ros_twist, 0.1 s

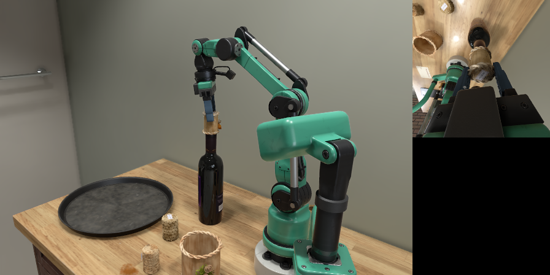R 206 -186 328, -14 -1 -99, 0 -100 1, 40. Camera 87 682 562, 14 -94 -32, -99 -15 0

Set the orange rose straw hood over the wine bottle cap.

twist: {linear: {x: 0.001, y: -0.001, z: -0.066}, angular: {x: 0.00, y: 0.00, z: 0.00}}
gripper: {position: 0.036}
